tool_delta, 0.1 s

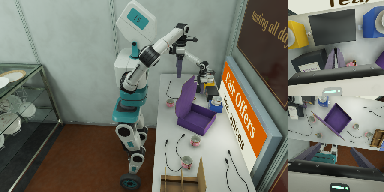R 202 591 1126, 0 100 0, -11 0 -99, 128. L 478 982 1448, 7 100 -1, -9 0 -100, 10. Base. Camera 1030, -2 57 82, 100 3 0

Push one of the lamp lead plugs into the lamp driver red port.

R500500500 L501501504501500502490 B500500500
